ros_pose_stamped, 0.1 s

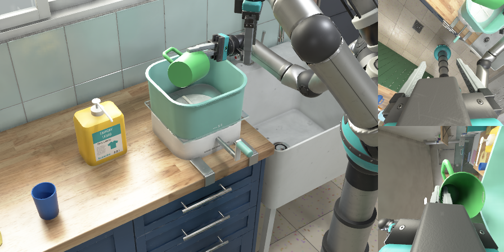R 546 -265 1277, 64 75 19, 4 21 -98, 8. L 339 0 1473, 0 0 -100, 0 -100 0, 80. Camera 232 1113 2135, 18 -76 -63, -98 -22 -1
right_pose: {position: {x: 0.5456, y: -0.2653, z: 1.2768}, orientation: {x: -0.586, y: 0.251, z: -0.229, w: 0.735}}
right_gripper: {position: 0.0078}
left_pose: {position: {x: 0.3393, y: 0.0005, z: 1.4726}, orientation: {x: 1.000, y: 0.000, z: 0.000, w: 0.000}}
left_gripper: {position: 0.0800}

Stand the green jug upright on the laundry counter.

right_pose: {position: {x: 0.5456, y: -0.2644, z: 1.2766}, orientation: {x: -0.592, y: 0.250, z: -0.228, w: 0.732}}
right_gripper: {position: 0.0004}
left_pose: {position: {x: 0.3392, y: 0.0005, z: 1.4726}, orientation: {x: 1.000, y: 0.000, z: 0.000, w: 0.000}}
